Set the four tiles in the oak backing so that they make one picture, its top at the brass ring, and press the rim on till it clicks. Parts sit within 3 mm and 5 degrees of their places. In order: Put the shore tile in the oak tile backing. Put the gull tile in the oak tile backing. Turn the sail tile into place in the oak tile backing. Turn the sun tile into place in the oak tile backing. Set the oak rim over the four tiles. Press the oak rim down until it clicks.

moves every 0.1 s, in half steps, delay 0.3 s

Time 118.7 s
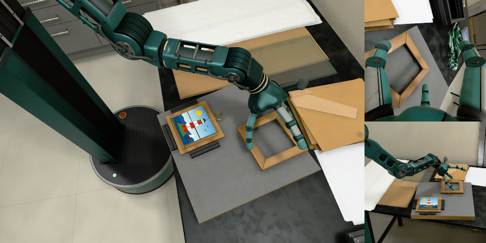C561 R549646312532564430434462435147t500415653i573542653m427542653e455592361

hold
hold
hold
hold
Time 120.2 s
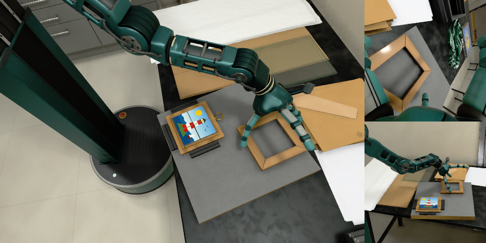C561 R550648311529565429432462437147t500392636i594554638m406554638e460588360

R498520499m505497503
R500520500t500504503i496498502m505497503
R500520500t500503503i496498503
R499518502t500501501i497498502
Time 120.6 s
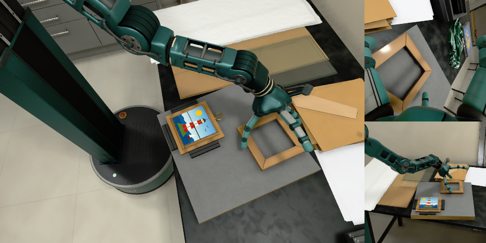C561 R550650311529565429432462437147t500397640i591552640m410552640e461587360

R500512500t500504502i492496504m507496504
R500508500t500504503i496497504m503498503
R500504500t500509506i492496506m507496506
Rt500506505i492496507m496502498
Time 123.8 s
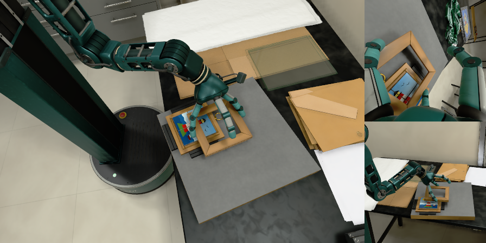C561 R507645322529565430432462437147t500406647i553531655m416548645e419609373

R461506509m514493507
R482504504m514493507
R492504501m514494507
Rm514493506
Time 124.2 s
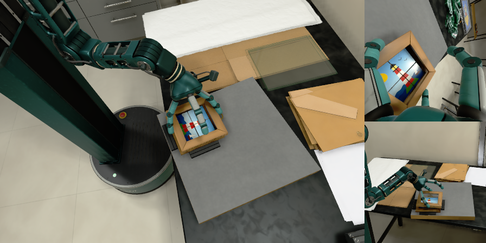C561 R492646325529565430432463437147t500406647i553531655m417548645e403610379

Rt499509504m514493506
Rm514494506
Rt499509504m514494506
Rt499510504m513494506
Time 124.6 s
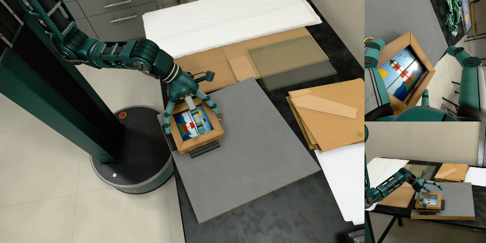C561 R490646326529565429432462437147t500406647i553531655m417548645e400610380

R500504503m513494506
R504510505m513494506
R504514505m513494506
R502514504m513494506
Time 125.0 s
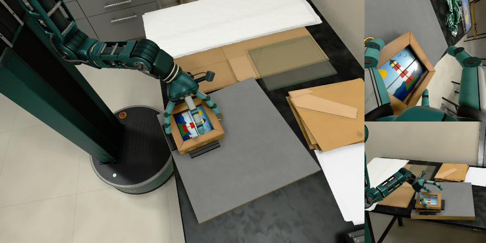C561 R490646326529565429432462438147t500405647i553531655m417548645e400610380

R499514502m513494506
R497516500
R500512500
hold
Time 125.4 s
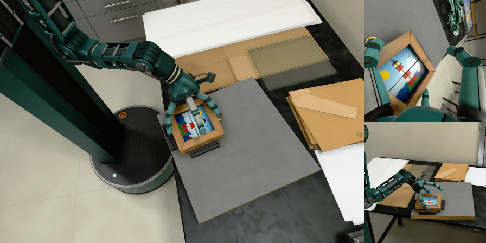C561 R491649327529565429432462438147t500405647i553531655m417548645e400610380

hold
hold
R500504500t500516506i491495501m521489509
R500506500t500524508i480489500m532483511
R500508500i480489499m533482510
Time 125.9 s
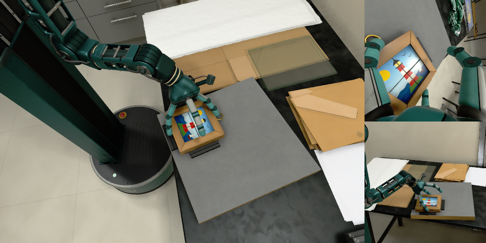C561 R490651327529565429432462437147t500406647i553531655m417548645e400610380

R500510500t500524508m533483510
R500514500t500521507i499499500m529485510
R500518500t500515505i512507501m520490508
R500520500t500511504i518510501m515493507
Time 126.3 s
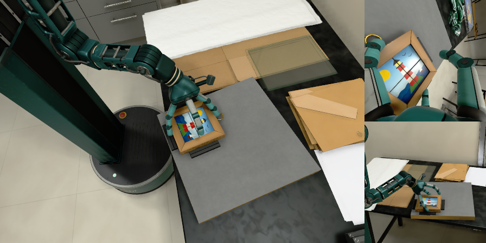C561 R491652327529565430432462437136t500406647i535520655m418547645e400610380

R500524500t500508504i519511500m511495506
R498524499t500506503i515509499m509496505
R497522500t500512505i501501500m518491508
R497518500t500521508i485491500m530484511
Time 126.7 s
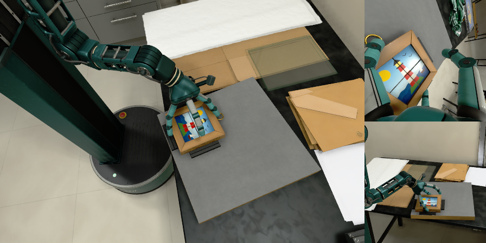C561 R491652327530565430432463437146t500406646i546527656m416548645e400610379

Rt500527509i477487499m533481511
hold
hold
R497520500t500519507i506503501m523487510
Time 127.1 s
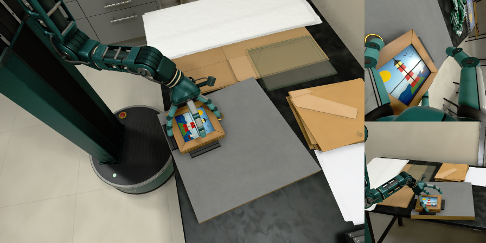C561 R491653327529565430432463437146t500406646i546527656m416548644e401610379

R496522499t500514505i515509501m517490508
R496524499t500511504i520511500m513493507
R496526499t500509504i517510499m510494506
Rt500510505i509505499m511493507
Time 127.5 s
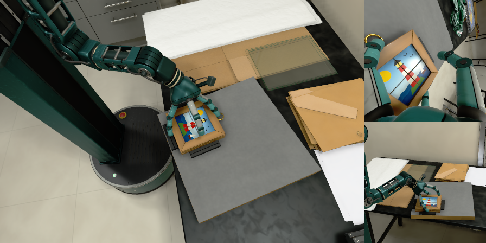C561 R491653327530565430432463437138t500406647i536521656m416548644e401610379

Rt500518507i493496500m521488510
Rt500527509i479488500m532482512
Ri479488500
Ri486492499
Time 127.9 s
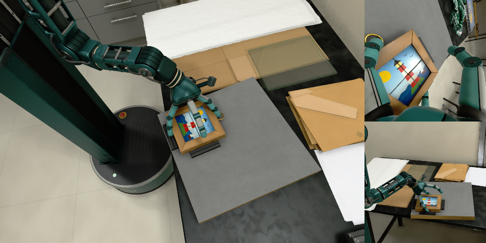C561 R491653327529565430432463437147t500404646i554531655m416549644e401610379

Rt500519507i496498499m524486510
R496514499t500506503i504503501m508495505
R494504498t500499500i508505501m499500500
R494498498i508505500m499501499
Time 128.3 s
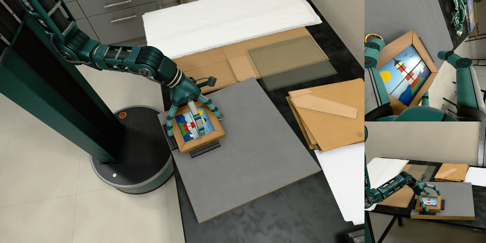C561 R491653327529565430432462437136t500406646i533519655m416549644e401610379

R496496499t500500501i506504500m499501499
R497494500t500499500i505503500m499501499
R497494500t500499499i506504499m495503497
R497492500t500497497i512507498m491505495
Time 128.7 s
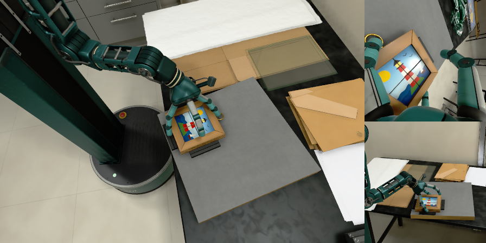C561 R491653326529566430432463437146t500403645i541523656m414550642e401610379

R500492500t500493494i519511497m493504496
R500488500t500490490i525514497
R500482500i527515494
R500476500t500496496i523513491
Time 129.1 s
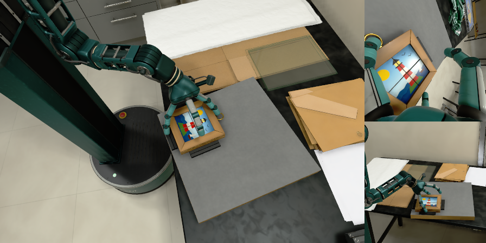C561 R490651327529565430432462437147t500400643i550529655m407554639e400610380

R500474500t500509507i496498500m503498501
R500482500t500512511i491495503m508495505
R499494502t500514511i493496504m511494507
R499500504t500513509i496498502m510494508
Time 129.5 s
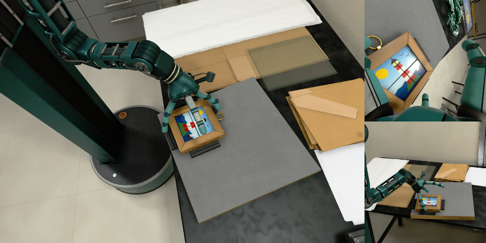C561 R490648327529565430432462437147t500391635i579545648m405555638e400610380

R497500508t500512507i495497500m509495506
R494502508t500510505i495497500m511494507
R494504508t500509503i496498500m511494507
R495506506498500499500t500508501m509495505
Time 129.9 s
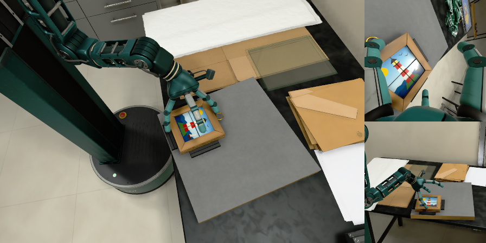C561 R490646327529565430432462437147t500408648i569540652m416548645e400610380

R496506505t500506501m508495503
R496506505t500506500
Rt500502500m505497500
R499502502t500502500m504498500
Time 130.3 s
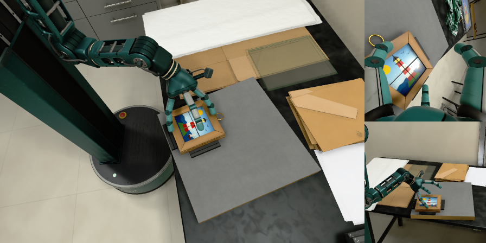C561 R489647329529564429431462438142t500420652i565537652m427542652e398610380

R500502500t500502500m504498500
Rt500504501i492496502m506496502
Rt500500499i500500499m501499500
Rt500504501i493496501m507496501
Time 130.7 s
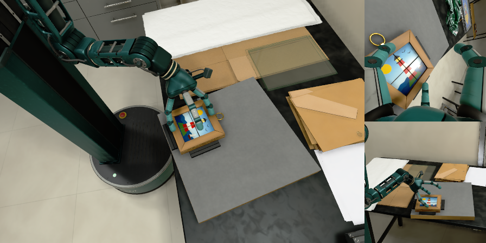C561 R489647329529564429431462438134t500424653i564537653m434538653e398610380

Rt500499499i504502499m498501499
hold
R500508500
R503516500499502502500t500499500
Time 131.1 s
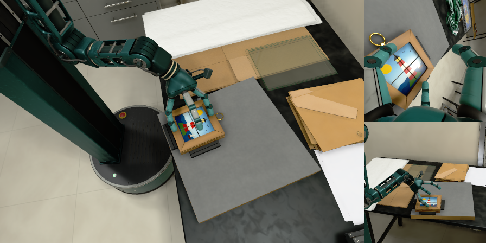C561 R489647329529564429431462438125t500427653i560535653m439535654e398610380

R503518500
R502516501
R499522502
R497528500
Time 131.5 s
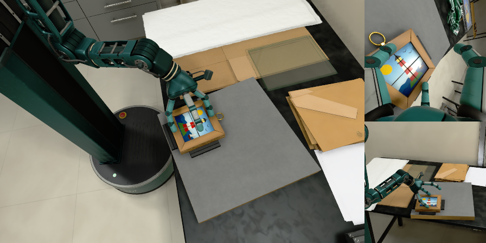C561 R489649329528564428431462439131t500426652i564537653m436537653e398610380

R498532499503500502500
R498536499
R498538499
R498542499m501499501
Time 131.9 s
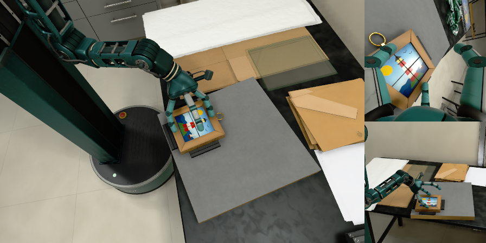C561 R489649329529563428431461439131t500426652i564537653m435537652e398610380

hold
Rt500498500m502499501
hold
R496542499
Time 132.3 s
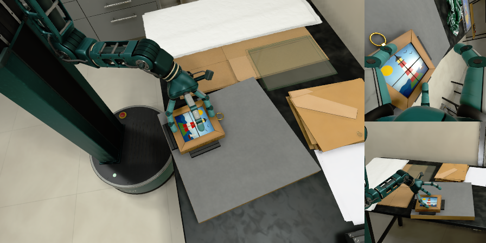C561 R490649329529563428432461438132t500427652i564537653m435538652e399610380

R496540499t500497500m503498502
R496530499
R496520499t500497500
R496510499t500497500m503498502
R497500500
R497492500t500497500
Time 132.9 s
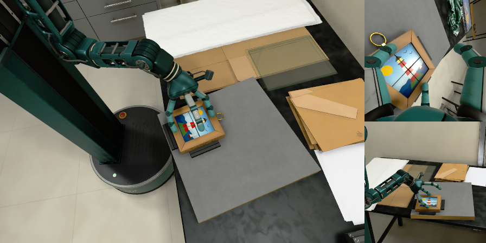C561 R490649329529564429432461438132t500427652i564537653m435538652e399610380

R497480500
R497462500t500501500m499501499
R494446501
R486430505m498501499
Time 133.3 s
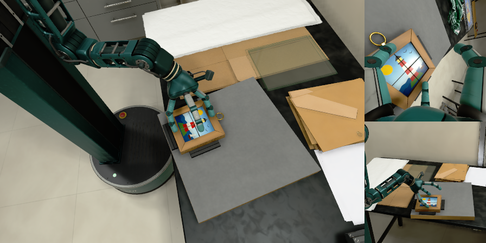C561 R489649329528565429431462438131t500424653i564537653m437536654e399610380

R476422510t500501500
R467436515
R463454517
R471472513
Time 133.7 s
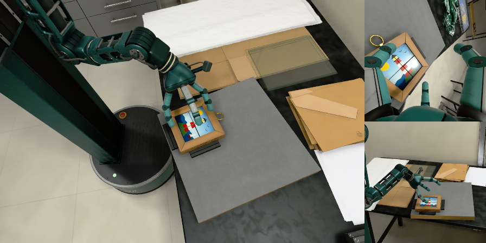C561 R488639330528565429432462438131t500425653i564537653m436537653e398610380

R481484509
R492494504
hold
R500500500
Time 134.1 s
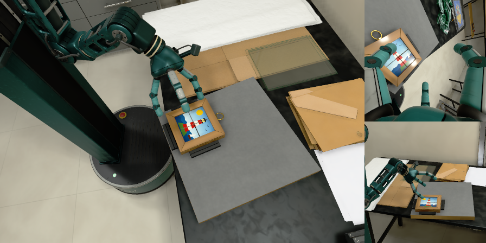C561 R481628333528565429432462438131t500426653i564537653m436537653e395609381

hold
hold
hold
hold
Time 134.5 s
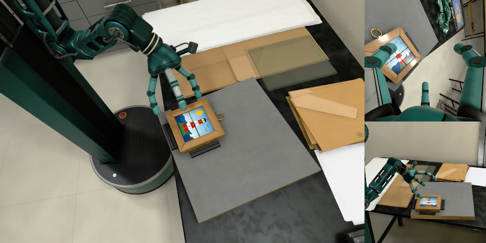C561 R480627333528565429432462438131t500426653i564537653m436537653e394609381

hold
hold
hold
hold
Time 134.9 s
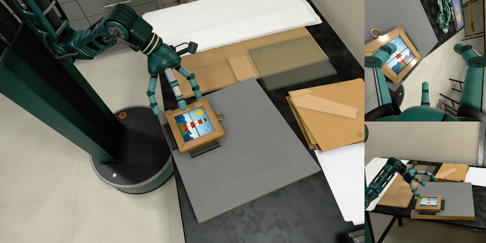C561 R480627333528564429432462438131t500426653i564537653m436537653e394609381

hold
hold
hold
hold
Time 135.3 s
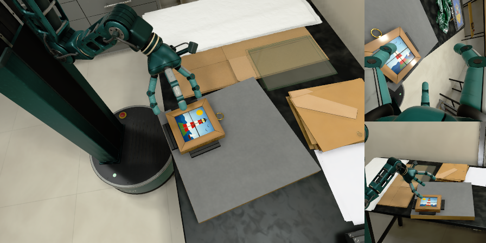C561 R480627333528564429432462438131t500426653i564537653m436537653e394609381

done
